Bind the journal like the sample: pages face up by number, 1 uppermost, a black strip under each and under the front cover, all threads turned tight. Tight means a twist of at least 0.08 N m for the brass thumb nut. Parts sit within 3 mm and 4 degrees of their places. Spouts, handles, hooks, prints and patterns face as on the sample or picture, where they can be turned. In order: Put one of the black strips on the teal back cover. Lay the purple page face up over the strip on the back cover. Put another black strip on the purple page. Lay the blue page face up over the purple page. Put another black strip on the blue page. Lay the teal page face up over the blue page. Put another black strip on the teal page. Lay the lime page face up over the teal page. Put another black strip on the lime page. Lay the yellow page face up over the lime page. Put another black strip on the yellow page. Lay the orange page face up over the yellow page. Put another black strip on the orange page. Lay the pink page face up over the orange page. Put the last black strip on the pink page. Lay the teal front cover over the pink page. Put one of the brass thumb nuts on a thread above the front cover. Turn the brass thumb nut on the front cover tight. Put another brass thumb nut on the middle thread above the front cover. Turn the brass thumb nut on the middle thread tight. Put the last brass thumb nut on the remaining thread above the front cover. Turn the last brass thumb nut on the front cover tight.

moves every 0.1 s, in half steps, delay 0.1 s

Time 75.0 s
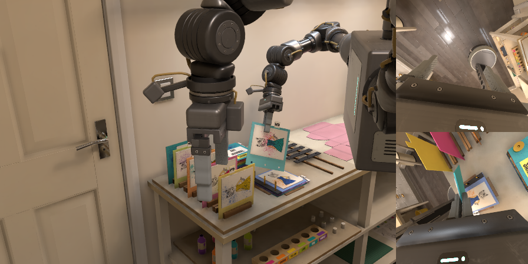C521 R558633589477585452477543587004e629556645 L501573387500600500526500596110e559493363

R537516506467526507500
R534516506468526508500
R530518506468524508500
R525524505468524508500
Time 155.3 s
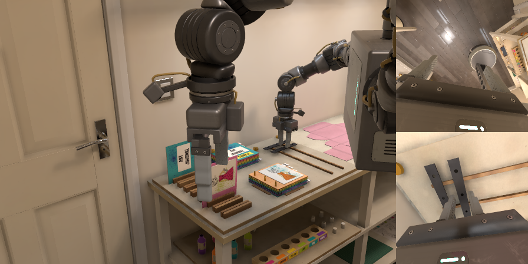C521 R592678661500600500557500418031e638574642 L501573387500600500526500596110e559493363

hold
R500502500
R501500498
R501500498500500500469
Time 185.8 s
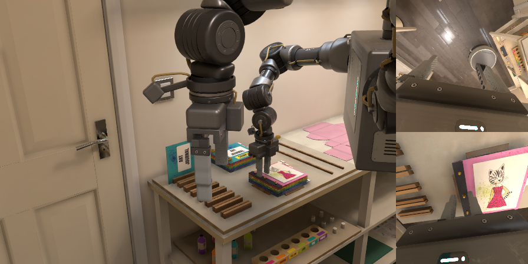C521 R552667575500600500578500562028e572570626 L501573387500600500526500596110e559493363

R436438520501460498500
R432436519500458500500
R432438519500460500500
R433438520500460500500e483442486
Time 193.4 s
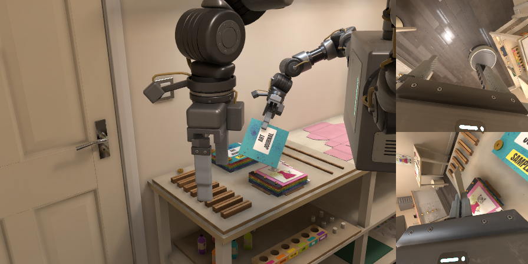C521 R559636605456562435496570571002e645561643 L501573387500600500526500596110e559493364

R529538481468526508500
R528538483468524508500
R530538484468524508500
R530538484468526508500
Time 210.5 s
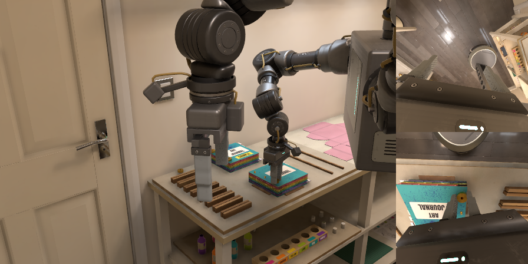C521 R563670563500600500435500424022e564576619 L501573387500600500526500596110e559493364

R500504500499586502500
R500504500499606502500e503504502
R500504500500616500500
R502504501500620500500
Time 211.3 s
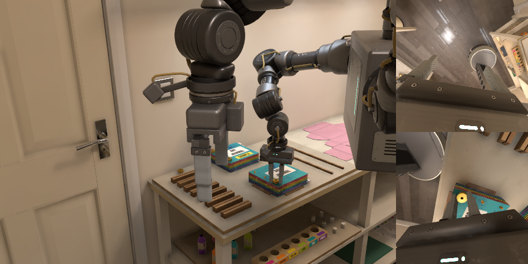C521 R563670563500600500413500549022e565576619 L501573387500600500526500596110e559493364

R502504501500620500500
R502504501500618500500e502504501
R503504499500620500500
R503504499500620500500
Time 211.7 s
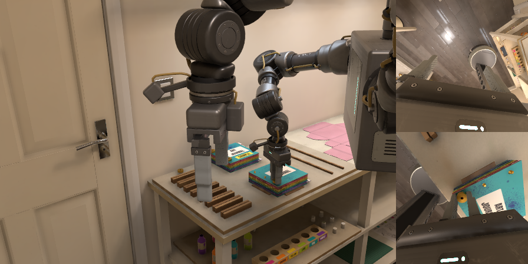C521 R563670563500600500477500597022e565577619 L501573387500600500526500596110e559493364

R503504499500618500500e501502503
R503504499499620502500
R503504499500620500500
R503504499498620499500
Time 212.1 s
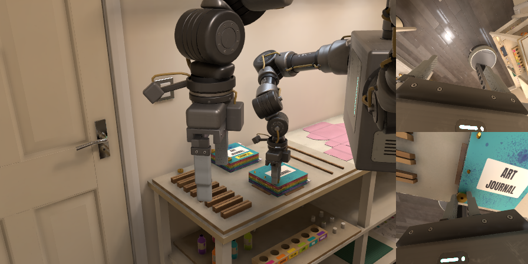C521 R563670563500600500557500582022e565577619 L501573387500600500526500596110e559493364

R501504498498618499500e502502501
R501504498498620499500
R501504498500620500500
R501504498500620500500
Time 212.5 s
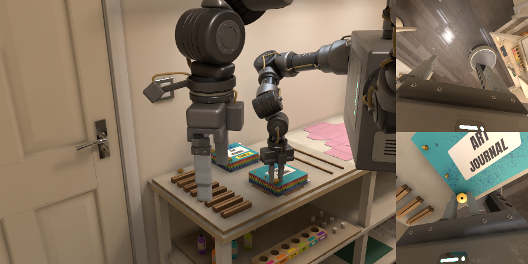C521 R563670563500600500599500514022e566578619 L501573387500600500526500596110e559493364

R501504498498618499500e503504499
R501504498497620501500
R501504498499620502500
R501504498500616500500e498502499
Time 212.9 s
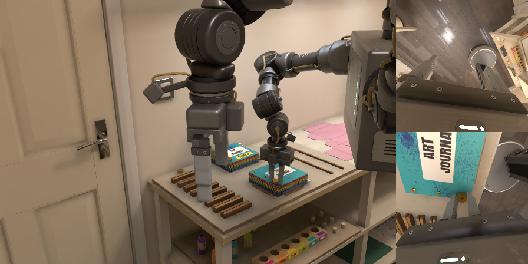C521 R563670563500600500576500436022e566578619 L501573387500600500526500596110e559493364

R500504500498598499500
R500504500498576499500
R500504500500544500500
R500504500500518500500
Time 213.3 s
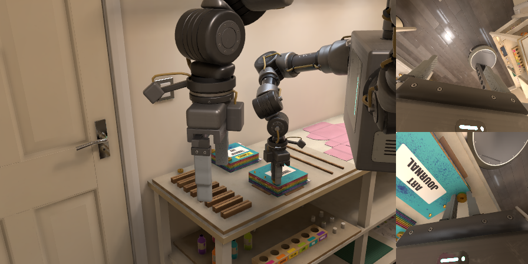C521 R563670563500600500518500402022e566579619 L501573387500600500526500596110e559493364

hold
hold
R500504500500500500510
hold
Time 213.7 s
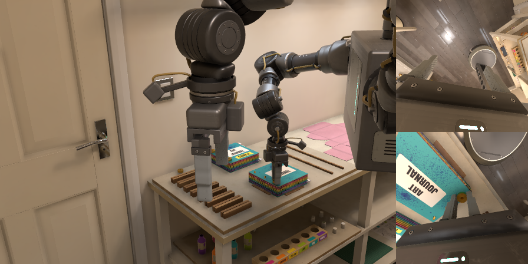C521 R563670563500600500510500401022e566579619 L501573387500600500526500596110e559493364

hold
hold
R500498500500496500500
R500498500500470500500
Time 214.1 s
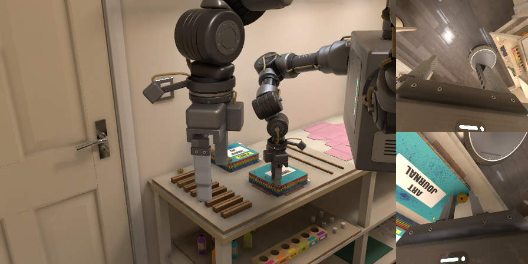C521 R563671563500600500510500401032e566579619 L501573387500600500526500596110e559493364

R500500500500440500500
R500500500500412500500e498498499
R500500500500394500500
R500500500500384500500
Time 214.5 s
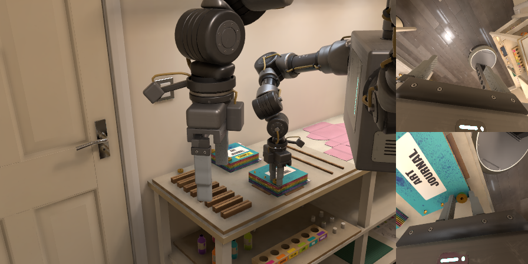C521 R563671563500600500545500411032e566579619 L501573387500600500526500596110e559493364

R502500501500382500500e498496499
R500500500500380500500
R500500500500382500500
R500500500500382500500
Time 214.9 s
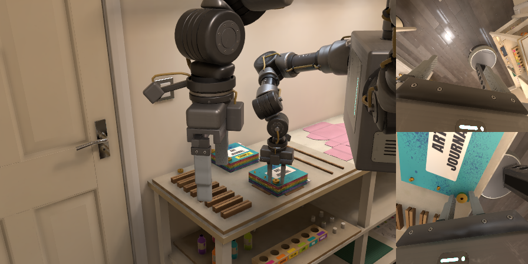C521 R563671563500600500596500474032e566578619 L501573387500600500526500596110e559493364

R500500500500382500500e497494501
R500500500500384500500
R500500500500384500500
R501500498500382500500
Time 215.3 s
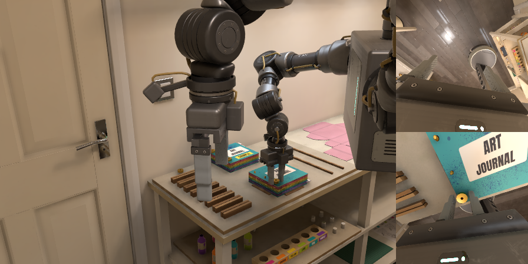C521 R563671563500600500584500553032e565578619 L501573387500600500526500596110e559493364

R502500501500380500500e499496502
R502500501500382500500
R500500500500382500500
R500500500500382500500
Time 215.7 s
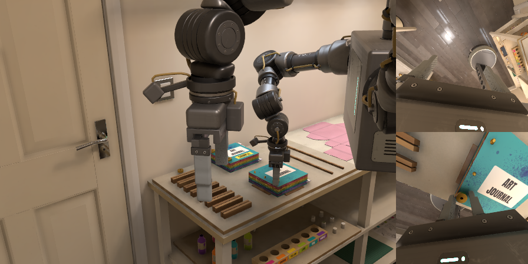C521 R563671563500600500517500599032e565578619 L501573387500600500526500596110e559493364

R500500500500382500500e498498499
R500500500500384500500
R500500500500382500500
R500500500500382500500e499496502
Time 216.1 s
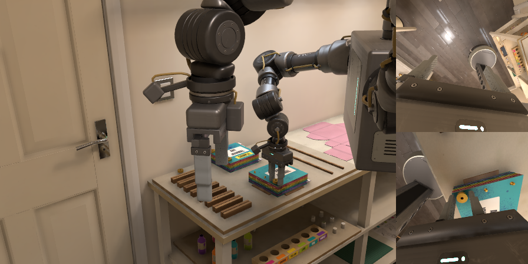C521 R563671563500600500438500579032e565578619 L501573387500600500526500596110e559493364

R500500500500386500500
R500500500500398500500
R500500500500418500500
R500500500498454499500
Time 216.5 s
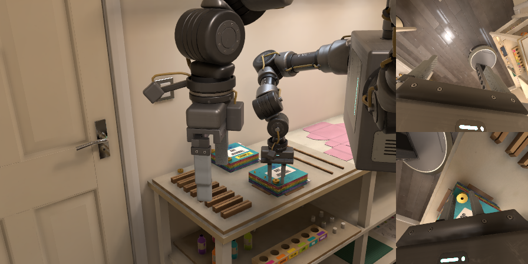C521 R563671563500600500401500511032e565577619 L501573387500600500526500596110e559493364

R500500500498482499500
hold
R500500500500500500484
hold
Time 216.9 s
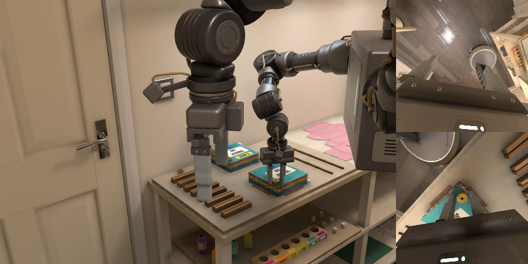C521 R563671563500600500401500489032e565577619 L501573387500600500526500596110e559493364

hold
hold
hold
hold
R502500501500506500493
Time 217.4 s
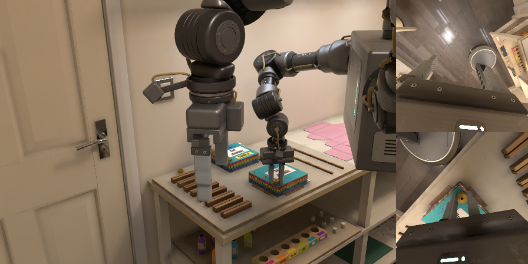C521 R563671563500600500401500490022e565577619 L501573387500600500526500596110e559493364

R502500501500530500500
R502500501500560500500e497494498
R502500501500590500500
R502500501500608500500
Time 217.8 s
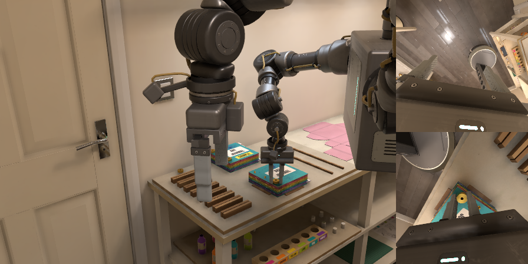C521 R563671563500600500402500518022e565577619 L501573387500600500526500596110e559493364

R500500500500616500500
R500500500500618500500
R502500501500618500500e498498496
R502500501500620500500
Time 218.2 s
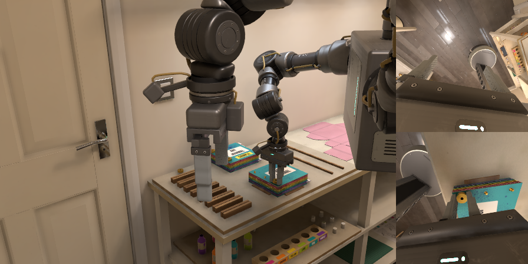C521 R563671563500600500446500584022e566578619 L501573387500600500526500596110e559493364

R502500501500618500500
R500500500500618500500
R501500498500618500500
R501500498500618500500e497500498
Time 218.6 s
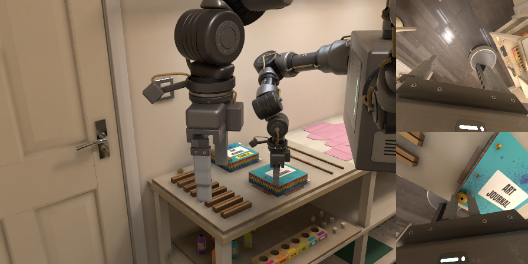C521 R563671563500600500527500596022e566578619 L501573387500600500526500596110e559493364

R501500498500616500500
R501500498500616500500
R501500498498616499500
R501500498498620499500e502500501
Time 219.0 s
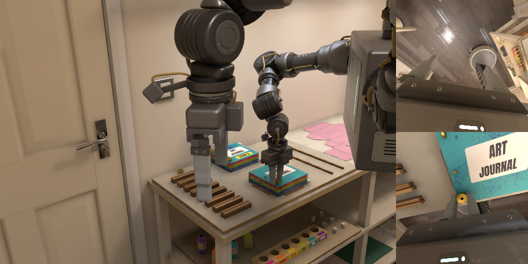C521 R563671563500600500589500546022e566578619 L501573387500600500526500596110e559493364

R501500498500618500500
R501500498500618500500
R501500498500618500500
R501500498500620500500e499498502
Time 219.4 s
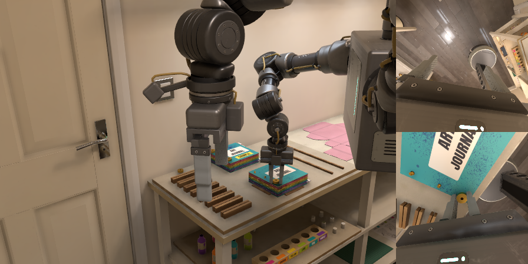C521 R563671563500600500593500464022e566579619 L501573387500600500526500596110e559493364

R501500498499618502500
R500500500499614502500
R500500500500602500500
R500500500500582500500
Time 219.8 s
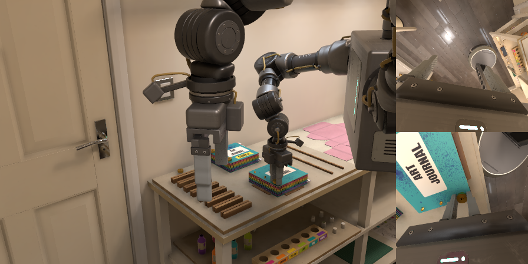C521 R563671563500600500538500407022e566579619 L501573387500600500526500596110e559493364

R500500500500548500500
hold
hold
hold
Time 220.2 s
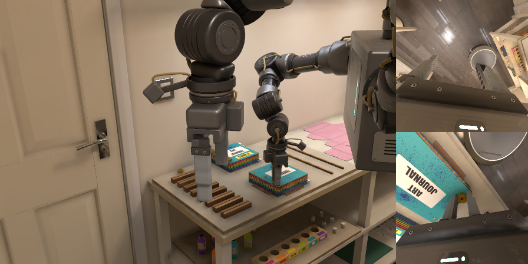C521 R563671563500600500510500400022e566580619 L501573387500600500526500596110e559493364

R500500500500500500510
hold
hold
hold
R500500500500484500500e497494501
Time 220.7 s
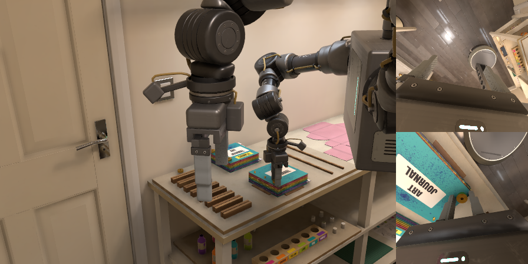C521 R563671563500600500509500400032e566580619 L501573387500600500526500596110e559493364

R500500500500456500500
R500500500500426500500
R500500500500402500500
R500500500500388500500e499498502
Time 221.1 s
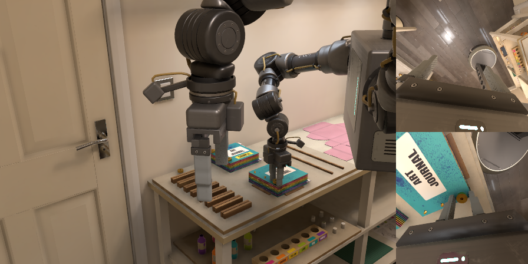C521 R563671563500600500545500411032e566579619 L501573387500600500526500596110e559492364

R500500500500382500500
R500498500500382500500
R500498500500382500500e497492501
R502500501500382500500
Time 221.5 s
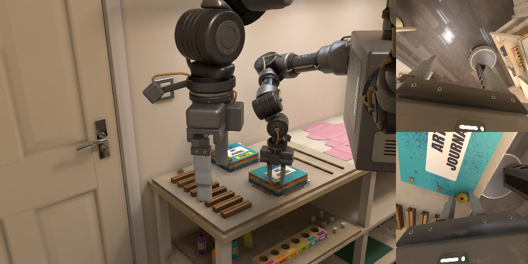C521 R563671563500600500596500472032e566579619 L501573387500600500526500596110e559493364

R500500500500382500500
R501500498500382500500
R500500500500382500500
R500500500500382500500e497496498
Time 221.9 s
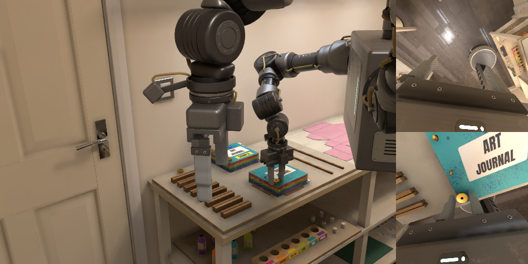C521 R563671563500600500585500553032e566579619 L501573387500600500526500596110e559493364

R500500500500382500500
R500500500500382500500
R502500501500382500500
R500500500500382500500e497496498
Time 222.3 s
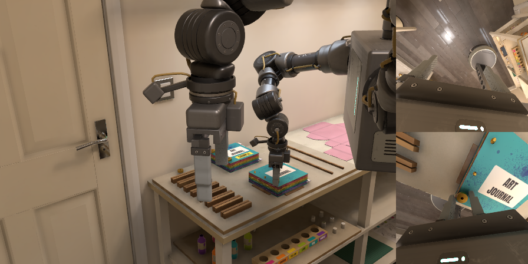C521 R563671563500600500517500598032e565578619 L501573387500600500526500596110e559493364

R500500500500382500500
R500500500500382500500
R500500500500382500500
R500500500500382500500e498494503
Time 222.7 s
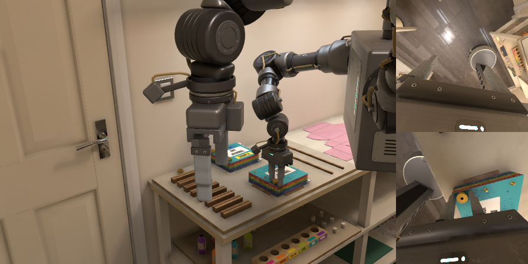C521 R563671563500600500438500579032e565578619 L501573387500600500526500596110e559493364

R500500500500384500500
R500500500500392500500
R500498500500408500500
R500500500500434500500
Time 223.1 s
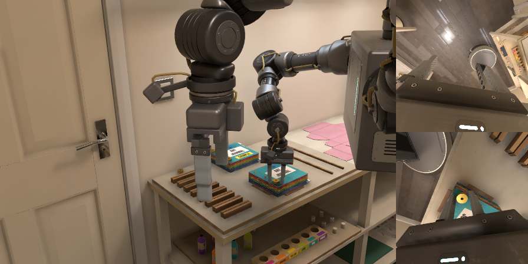C521 R563671563500600500401500512032e565577619 L501573387500600500526500596110e559493364

R500500500500468500500
hold
hold
R502500501500500500484
hold
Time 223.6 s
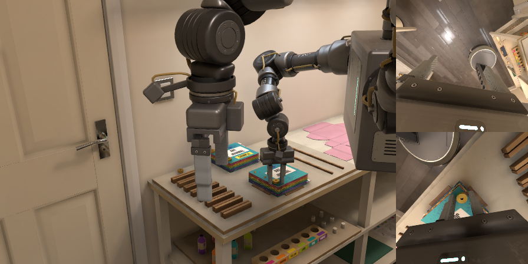C521 R563671563500600500400500491032e565578619 L501573387500600500526500596110e559493364

hold
hold
hold
R501500498500502500493
R501500498498516499500
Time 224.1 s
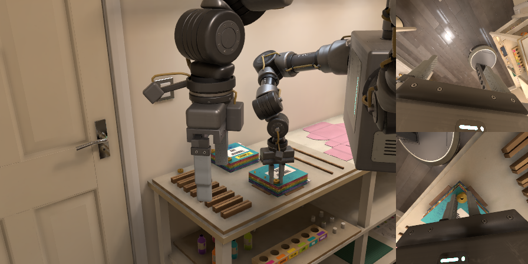C521 R563671563500600500400500490022e565578619 L501573387500600500526500596110e559493364

R501500498498544499500e500496500
R501500498500576500500
R501500498500600500500
R500500500500612500500
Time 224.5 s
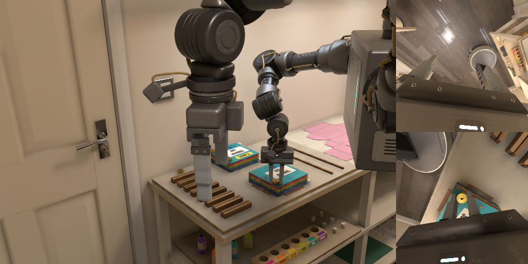C521 R563671563500600500404500528022e565577619 L501573387500600500526500596110e559492364

R500500500500618500500e499498502
R500500500500618500500
R500500500500618500500
R500500500500618500500
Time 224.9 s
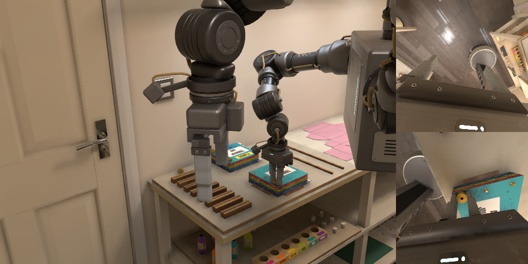C521 R563671563500600500456500590022e565577619 L501573387500600500526500596110e559493364

R500500500500618500500e500500500
R500500500500618500500
R500500500500618500500
R500500500500618500500
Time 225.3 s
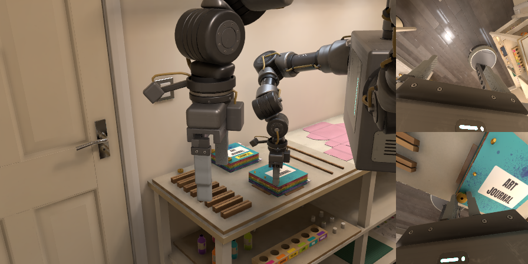C521 R563671563500600500536500593022e565578619 L501573387500600500526500596110e559493364

R500500500500618500500e500500500
R500500500500618500500
R500500500500618500500
R500500500500618500500
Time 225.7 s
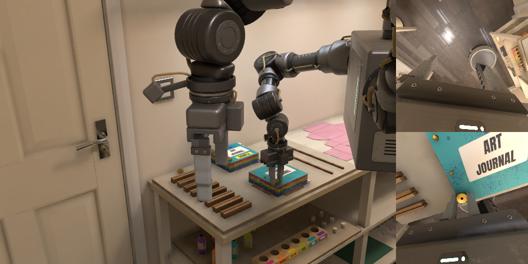C521 R563671563500600500594500535022e566578619 L501573387500600500526500596110e559493364

R500500500500618500500e498498499
R500500500500618500500
R500500500500616500500
R500500500500618500500
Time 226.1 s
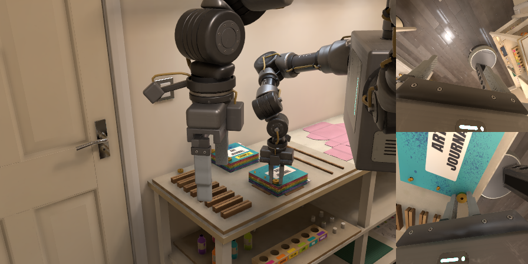C521 R563671563500600500589500454022e566579619 L501573387500600500526500596110e559493364

R500500500500618500500e500500500
R500500500500610500500
R500500500500592500500
R500500500500564500500
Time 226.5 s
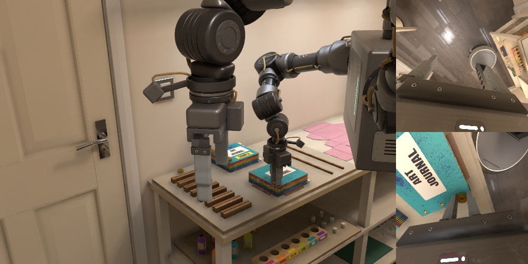C521 R563671563500600500529500404022e566579619 L501573387500600500526500596110e559493364

R500500500500530500500
hold
R500500500500502500500
hold
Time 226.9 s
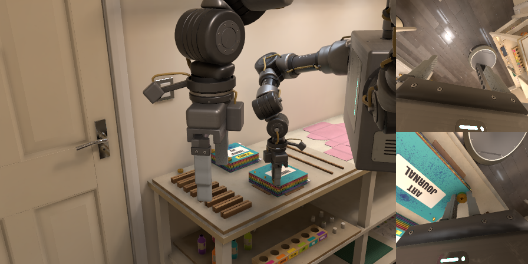C521 R563671563500600500509500400022e567580619 L501573387500600500526500596110e559493364

hold
R501500498500500500510
hold
hold
hold
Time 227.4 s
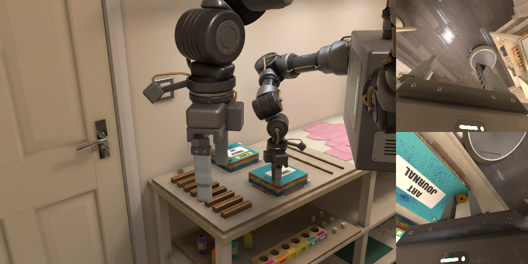C521 R563671563500600500508500400032e567580619 L501573387500600500526500596110e559493364

R502500501500484500500
R502500501500456500500
R500500500500424500500e496494499
R500500500500400500500
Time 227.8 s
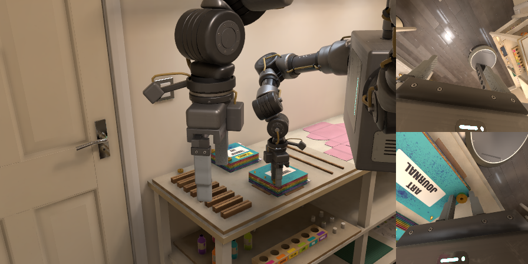C521 R563671563500600500522500402032e567580619 L501573387500600500526500596110e559493364

R500500500500386500500
R499500502500384500500
R499500502500384500500e498496499
R500500500500382500500
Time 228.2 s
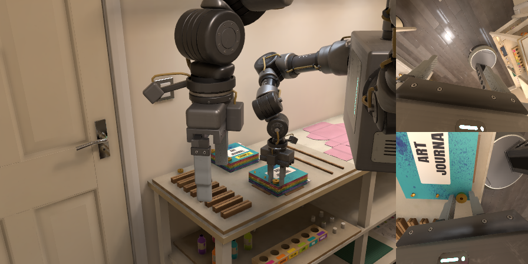C521 R563671563500600500583500444032e566579619 L501573387500600500526500596110e559493364

R500498500500382500500
R500500500500382500500
R500500500500382500500e497496498
R502500501499382502500
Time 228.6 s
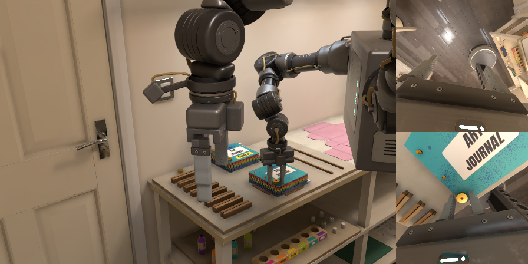C521 R563671563500600500597500523032e566579619 L501573387500600500526500596110e559493364

R500498500499382502500
R500500500500380500500e497496498
R500500500502382501500
R500500500500382500500
